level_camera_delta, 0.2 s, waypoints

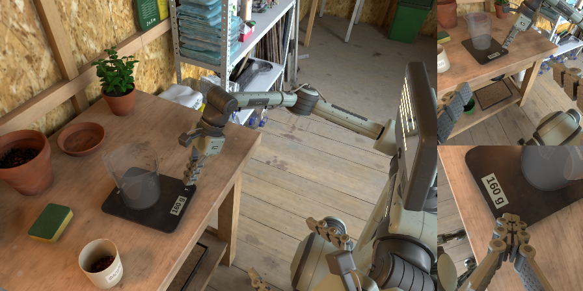R -76 686 571, -35 91 -23, -53 0 85, 0. L 108 502 270, -43 42 80, 78 -28 56, 116. Camera 749, 0 70 71, 100 -1 0

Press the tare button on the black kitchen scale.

R491511493500500500501 L500500500
